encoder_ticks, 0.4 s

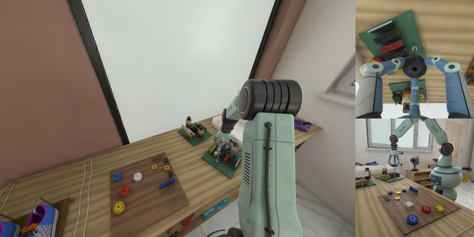R joints 37 30 101 4 45 -100, 394 -307 173, -1 0 -100, 50 87 0, 47, tips 0 -32 146, 27 16 146, -28 16 146. Torso joints 311. Base. Camera 48 172 780, 73 -36 -58, -44 -90 0
2475,2394,3202,2095,2557,905,47,0,-32,146,27,16,146,-28,16,146,311,0,0,2048

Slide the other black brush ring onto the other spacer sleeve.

2478,2395,3218,2095,2541,899,33,0,-23,144,15,11,142,-16,11,142,311,0,0,2048
